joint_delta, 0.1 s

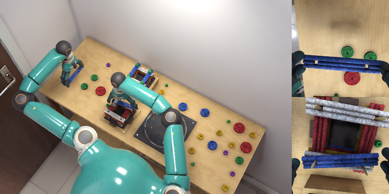R joints 140 1 -75 60 104 -92 -13, 387 247 86, 1 1 -100, -22 97 0, 126, tips 0 -74 145, 12 72 146, -12 73 146. L joints 120 124 -80 103 -73 99 7, 368 541 132, -1 1 -100, 100 1 -1, 115, tips 0 68 145, 12 -64 146, -12 -64 146. Torso joints 343. Base. Camera -199 -310 1612, 39 27 -88, 54 -84 -2

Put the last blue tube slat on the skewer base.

R500500500501500500501500t500503500i500497500m500497500 L500500500500500500500485t500490502i500508502m500507502 B500500500
